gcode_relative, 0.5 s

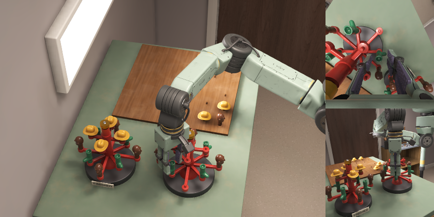R 645 302 120, 1 1 -100, 53 85 2, 39. Base. Camera 300 1208 1320, 26 -65 -71, -93 -36 -2

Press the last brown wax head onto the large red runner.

G91 G1 X3.3 Y-4.2 Z34.4 A0.0 B0.0 C0.0 S39.5
